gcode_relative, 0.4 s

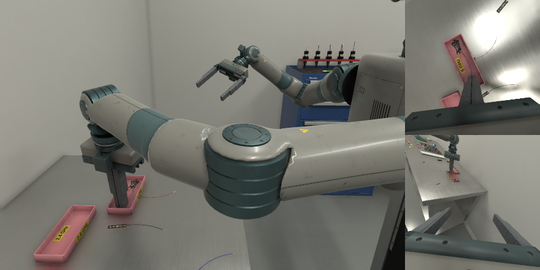R 530 -459 180, 67 56 -49, 72 -65 25, 128. L 744 107 23, 0 -15 -99, -96 29 -5, 1. Camera 528 682 425, 3 -93 -36, -100 -3 0

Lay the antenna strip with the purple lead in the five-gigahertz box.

T2 G91 G1 X0.1 Y0.2 Z5.9 A0.0 B0.0 C0.0 S9.5
